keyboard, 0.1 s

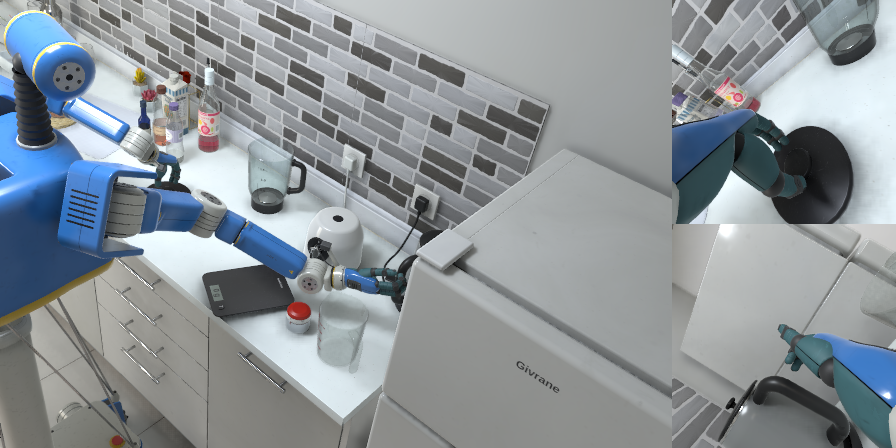R 295 1111 1304, 86 -26 43, 45 0 -89, 0, tips 64 96 80, 23 81 105, 5 84 111. L -370 1232 1730, 0 100 0, -44 0 -90, 53, tips 15 -15 124, 21 -83 126, 4 -83 125. Base. Camera 1292, 7 60 79, 99 -12 0

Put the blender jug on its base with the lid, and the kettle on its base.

L> f4 z6 middle 1 0 0
